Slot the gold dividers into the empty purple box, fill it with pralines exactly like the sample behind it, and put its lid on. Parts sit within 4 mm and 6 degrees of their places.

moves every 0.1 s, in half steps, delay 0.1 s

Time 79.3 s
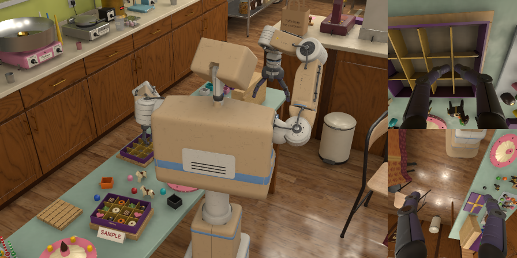C532 R575716655500600500404500529126t500426646i500574647e599647606 L428814719498600497552503586007t500512645i500488646e435715669

L502408492e482452502
L502418492e487456501
L502440492e497470502
L502466492
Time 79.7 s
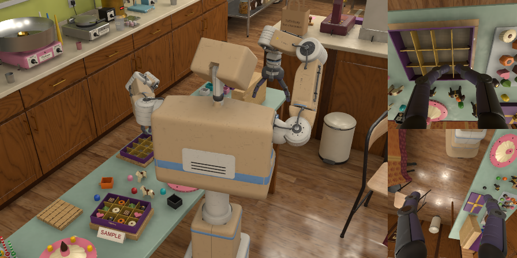C532 R575716655500600500404500529126t500426646i500574647e599647606 L428797720499600498552503586009t500513646i500488646e430704670

hold
hold
hold
hold
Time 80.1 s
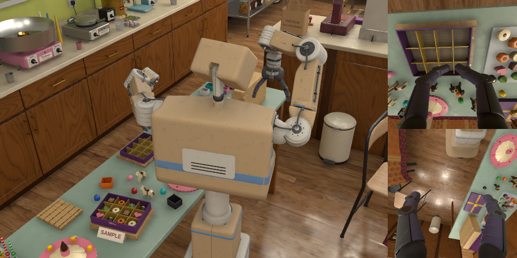C532 R575716655500600500404500529126t500426646i500574647e599647606 L428793719498600497552503586009t500513646i500488646e429701669

hold
L502496492
L501496490
hold
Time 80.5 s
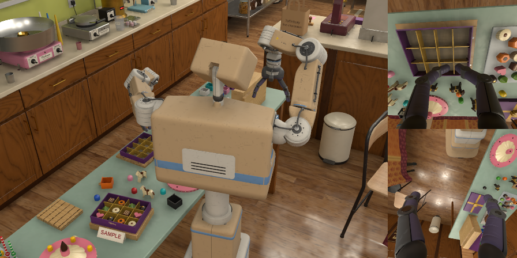C532 R575716655500600500404500529126t500426646i500574647e599647606 L428793719498600497552503586009t500513646i500488646e429701669

hold
hold
hold
B503500498
B508499496
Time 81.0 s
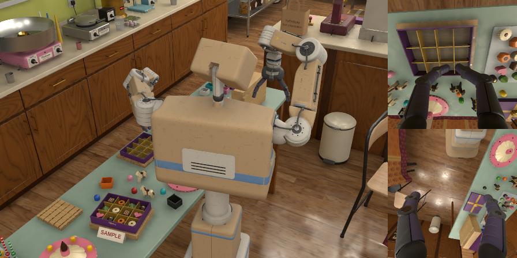C532 R575716655500600500404500529126t500426646i500574647e599647606 L428793719498600497552503586009t500513646i500488646e428701669

B514498493
B519497490
B524497488
B529496486
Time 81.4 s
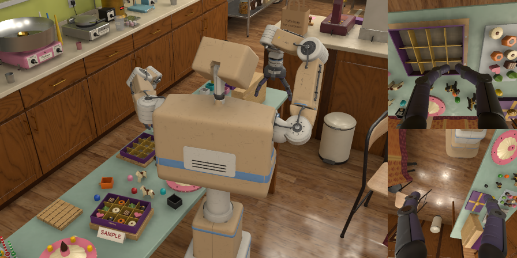C532 R578716658500600500405500531126t500426646i500574647e602647609 L433793725498600497553503585009t500513646i500488646e432701676

R500498496 L501496494 B533495483
B536495481
B538495480
B541494480
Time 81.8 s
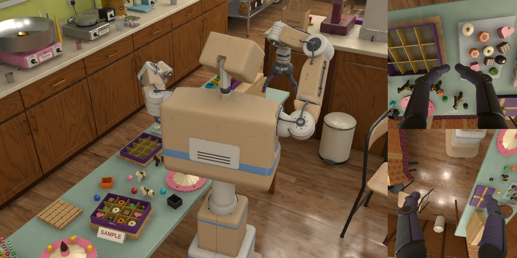C532 R588716668500600500407500536126t500426646i500574647e609647617 L446793741498600497557503582009t500513646i500488646e443701691

B543494479
B543494478
B543494477
B542493478
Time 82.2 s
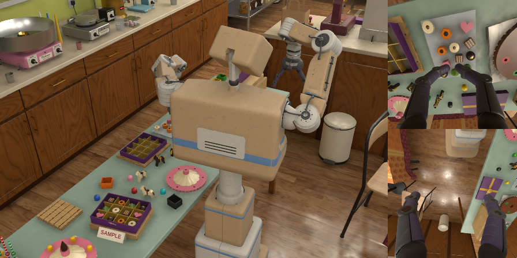C532 R601716679500600500409500541126t500426646i500574647e619647627 L464793760498600497562503578009t500513646i500488646e458701711

B541494479
B539494480
B535495482
B532496484
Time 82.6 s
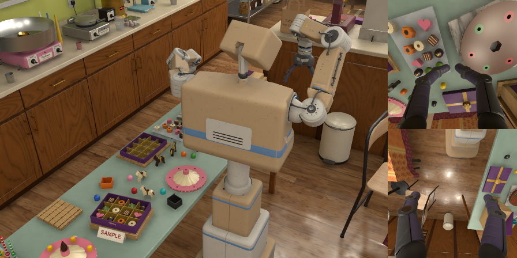C532 R615716689500600500412500547126t500426646i500574647e630647635 L484793778498600497567503574009t500513646i500488646e474701730

B529496486
B524497488
B518497491
B513498493
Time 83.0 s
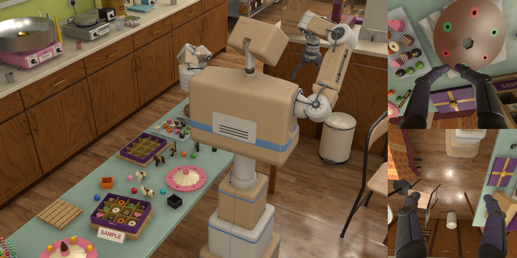C532 R625716695500600500414500550126t500426646i500574647e638647641 L497793790498600497570503572009t500513646i500488646e485701742

B507499496
hold
hold
hold
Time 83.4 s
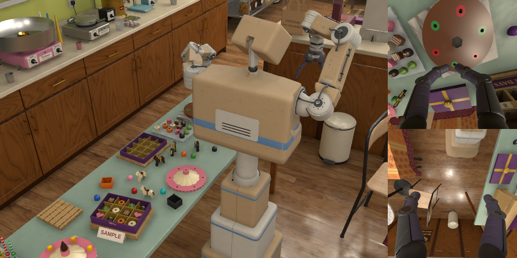C532 R628716697500600500414500552126t500426646i500574647e640647643 L502793794498600498571503571009t500513646i500488646e489701746

hold
hold
hold
hold
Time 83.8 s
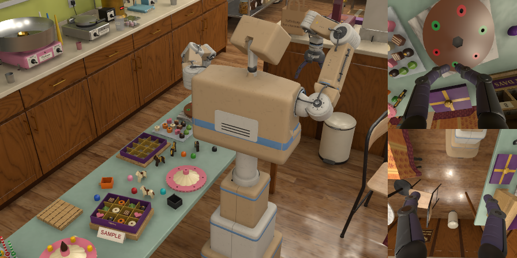C532 R628716697500600500414500551126t500426646i500574647e640647643 L502793794498600498571503571009t500513646i500488646e489701746

hold
L473498479500492500500t500510500i500489500
L445500462502484499500t500513500i500487500
L415502448502474499500
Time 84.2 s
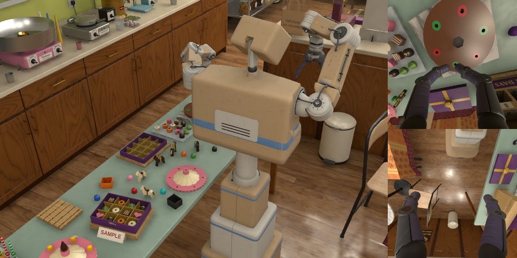C532 R628716697500600500414500551126t500426646i500574647e640647643 L500793793497600497569504572012t500515646i500486646e486701746

L396504438502468499500
L385506431502466499500
L384506429502466499500
L388504432502466499500
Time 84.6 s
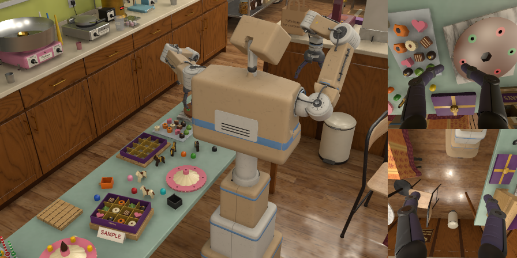C532 R628716697500600500414500551126t500426646i500574647e640647643 L479795781499600499553502585034t500526646i500475646e459699738

L387508430502464499500
L393520436500468500500
L404536442500472500500
L435550461500482500500
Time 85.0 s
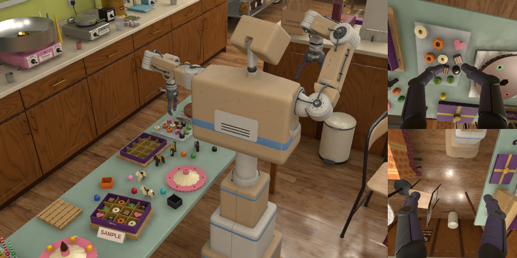C532 R628716696500600500414500552126t500426646i500574647e640647643 L456798768500600500531500595035t500526646i500475646e439701724

L471552481
L493532493
hold
hold
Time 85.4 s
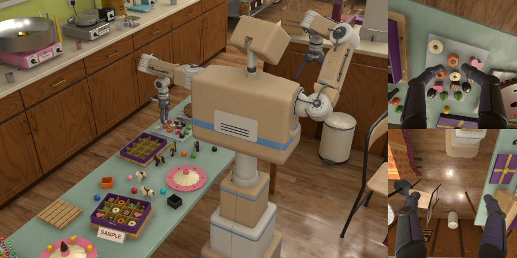C532 R628716697500600500414500552126t500426646i500574647e640647643 L447808763500600500523500597035t500526646i500475646e437704721

hold
hold
hold
L503498501
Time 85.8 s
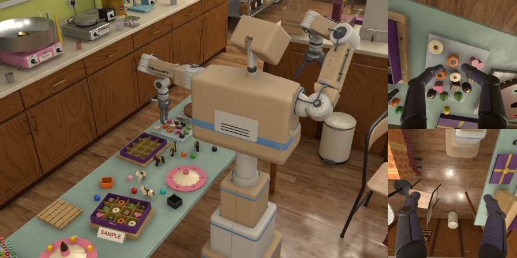C532 R628716697500600500414500551126t500426646i500574647e640647643 L447808763500600500523500597035t500526646i500475646e437704721

hold
L502496499
hold
hold
L499510498
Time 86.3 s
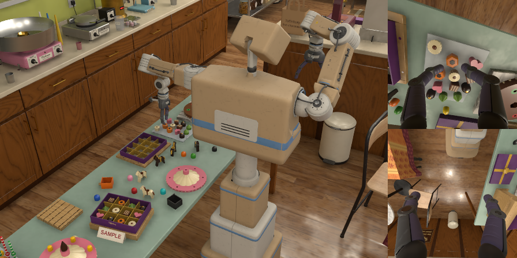C532 R628716697500600500414500552126t500426646i500574647e640647643 L447808764500600500523500597035t500526646i500475646e437704721

L498524497
L498528497
L499524498
L501514497
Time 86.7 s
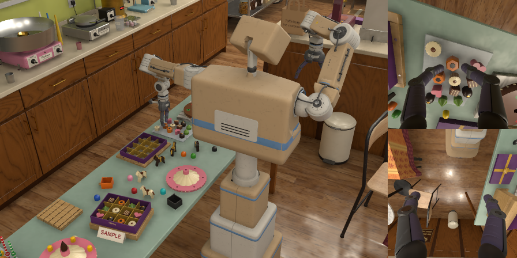C532 R628716697500600500414500552126t500426646i500574647e640647643 L447812764500600500523500597035t500526646i500475646e439705723

hold
hold
hold
Lt500494500i500505500
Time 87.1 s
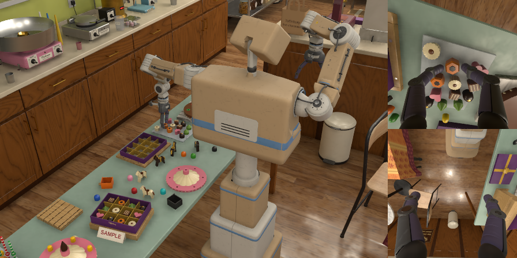C532 R628716697500600500414500551126t500426646i500574647e640647643 L447814764500600500523500597035t500526646i500475646e440706724

hold
Lt500494500
Lt500494500i500505500
Lt500497499i500504499
Lt500497498i500505498
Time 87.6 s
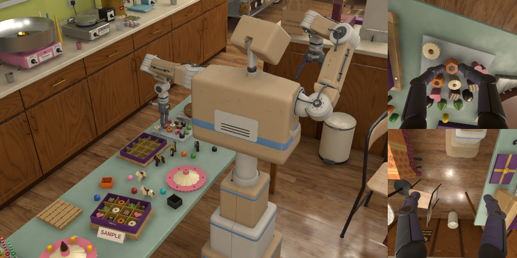C532 R628716697500600500414500552126t500426646i500574647e640647643 L447814764500600500523500597025t500520647i500478647e440706724

L502492496
L501470497
L498444494
L491418482500498500500
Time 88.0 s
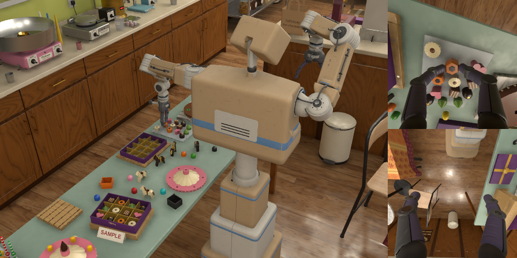C532 R628716697500600500414500552126t500426646i500574647e640647643 L447811764500600500523500597025t500520646i500479646e439705723

L479410466500496500500
L459432439500488500500
L443462413500478500500
L431486399498472501500e453508404
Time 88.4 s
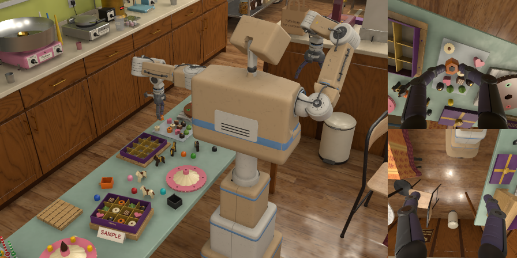C532 R628716697500600500414500552126t500426646i500574647e640647643 L440796755500600501517499598025t500520646i500479646e429702711

L430496397498472501500e462504403
L431498399499472498500e470492405
L431496399500474500500e478486405
L430496397498474501500e485490405
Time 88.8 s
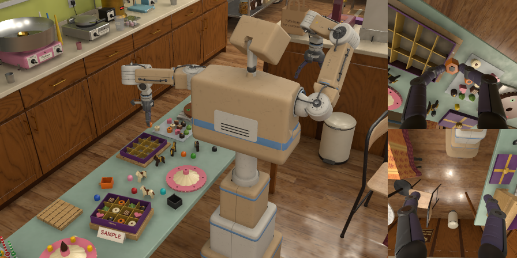C532 R628716697500600500414500552126t500426646i500574647e640647643 L426796735500600500497500600025t500520646i500479646e420702690

L432498401498474501500e493494414
L435510406500474500500e498498423
L442526416500478500500e502508440
L462540444
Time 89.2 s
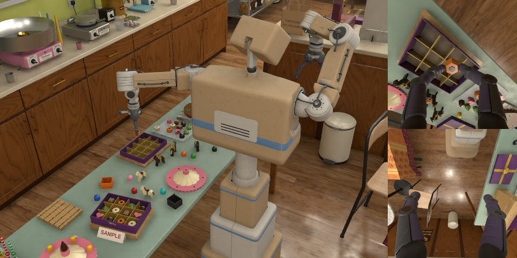C532 R628716696500600500414500552126t500426646i500574647e640647643 L412797715500600500479500598025t500520646i500479646e418701671

L483542473
L496528490
L501508497
hold
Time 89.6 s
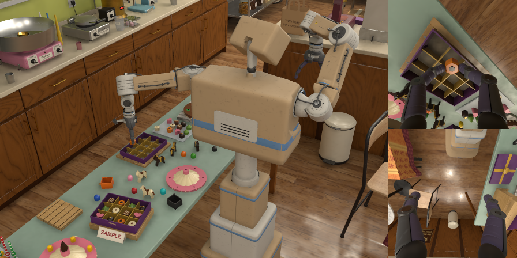C532 R628716697500600500414500552126t500426646i500574647e640647643 L408805710500600500476500597025t500520646i500479646e418704667

hold
L500512496500498500500
L498528497
L499534498500498500500
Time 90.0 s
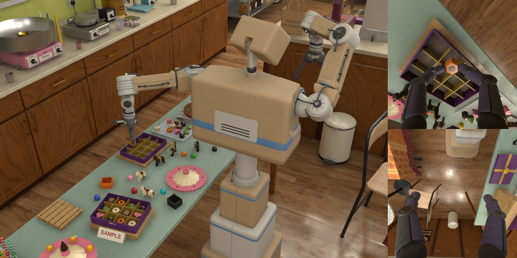C532 R628716696500600500414500552126t500426646i500574647e640647643 L408807710500600500475500597025t500520646i500479646e418704667

L501528497
L501516497
hold
L501496497
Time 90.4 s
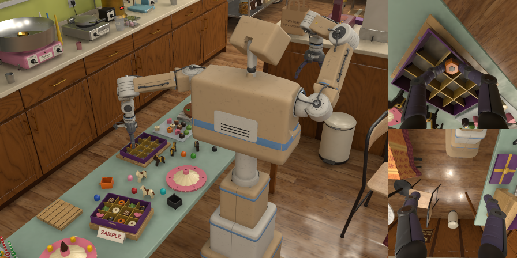C532 R628716697500600500414500552126t500426646i500574647e640647643 L408812710500600500475500597024t500520645i500479646e419708669

hold
hold
Lt500499500i500503499
Li500501500
Lt500501500i500499500
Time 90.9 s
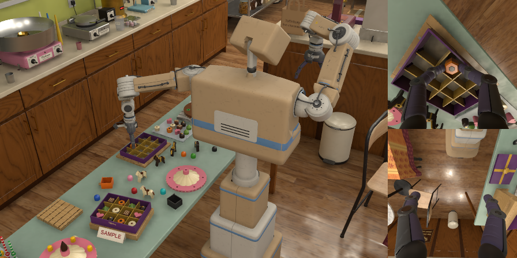C532 R628716697500600500414500552126t500426646i500574647e640647643 L408812710500600500475500597025t500520646i500479646e419708669

Lt500501500i500499500
hold
hold
Lt500501500
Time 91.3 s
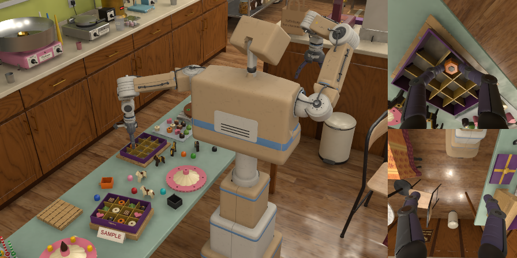C532 R628716697500600500414500552126t500426646i500574647e640647643 L408812710500600500475500597027t500520646i500477646e419708669

L501492497t500503500i500499500
L501480497t500504500
L501472497i500499500
L501478497
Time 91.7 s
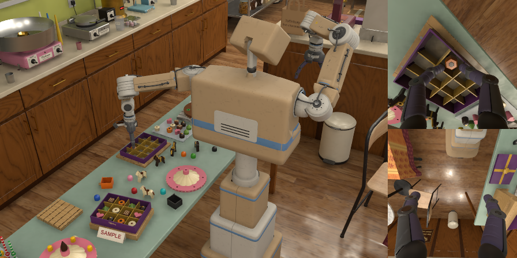C532 R628716697500600500414500552126t500426646i500574647e640647643 L407810710500600500475500597030t500523645i500476646e419707669

Lt500501500
hold
hold
L501490497t500509500i500491500
L502484496t500521500i500479500
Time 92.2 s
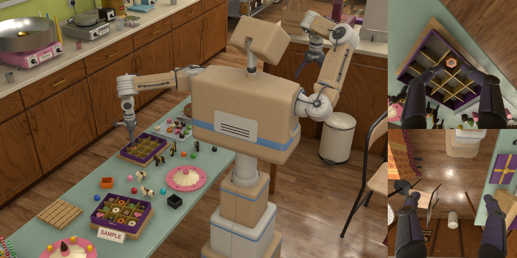C532 R628716697500600500414500552126t500426646i500574647e640647643 L407808710500600500475500597033t500525646i500476647e418705668

L504484491t500531500i500469500
L506488487t500535500i500463500
L508492486497500499500t500530500i500469499e502502492
L506496484t500516501i500480499
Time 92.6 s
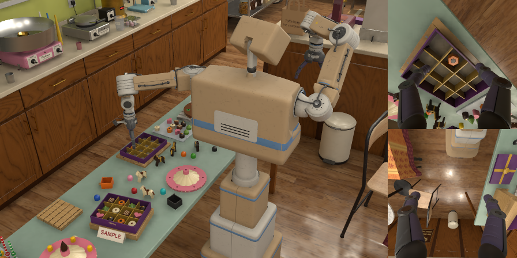C532 R628716697500600500414500552126t500426646i500574647e640647643 L408806709500600500475500597093t500556646i500446648e418704666

L506498484496500498500t500508500
L508498483t500503500
L508496483497500499500i500499500
L507496481496500500500
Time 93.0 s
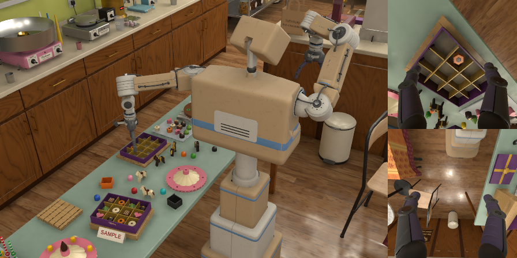C532 R628716697500600500414500552126t500426646i500574647e640647643 L410806706501600497475503597126t500574646i500426647e419704665

L505498482
L506498484496500498500
L508496483
L507496481497500499500
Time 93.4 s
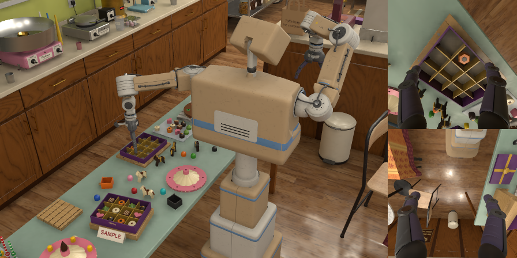C532 R628716697500600500414500552126t500426646i500574647e640647643 L411806702502600494475506597126t500575646i500426646e419703664

L505498482497500499500
L506498484497500499500
L506496484497500499500
L508496483497500499500
